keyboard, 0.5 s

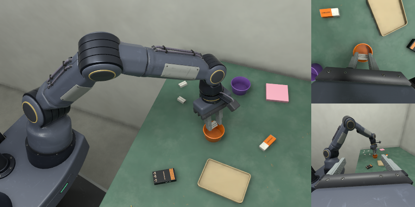R -196 606 113, 34 7 94, 94 1 -35, 110. L 118 850 552, 9 98 -15, -85 0 -53, 29. Camera 920, -7 80 60, 100 8 0

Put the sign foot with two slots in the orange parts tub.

L> d1 f33 z10
